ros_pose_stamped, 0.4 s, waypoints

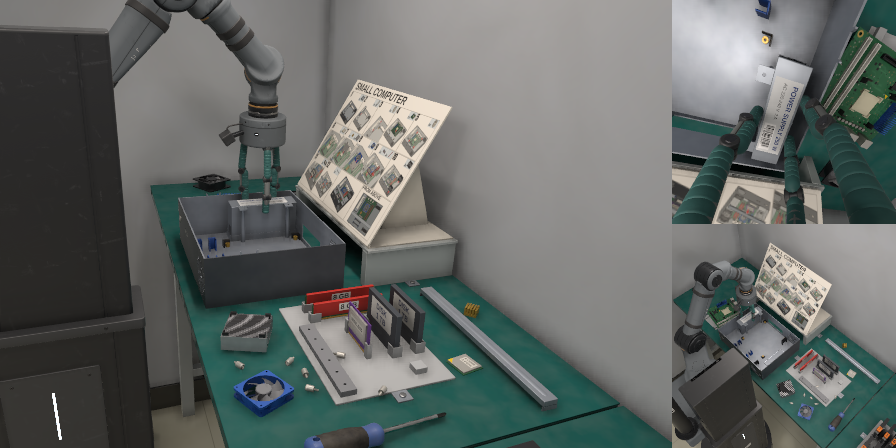R 276 -416 86, 6 0 -100, 50 87 3, 59. Base. Camera -900 -103 491, 86 -37 -35, -37 -93 5
pose: {position: {x: 0.2762, y: -0.4162, z: 0.0856}, orientation: {x: 0.260, y: 0.965, z: 0.007, w: 0.030}}
gripper: {position: 0.0594}
base: {forward: 0.0000, left: 0.0000, turn_left: 0.000}

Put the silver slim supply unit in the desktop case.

pose: {position: {x: 0.2731, y: -0.4154, z: 0.0949}, orientation: {x: 0.259, y: 0.965, z: 0.006, w: 0.028}}
gripper: {position: 0.0729}
base: {forward: -0.0003, left: 0.0000, turn_left: 0.000}
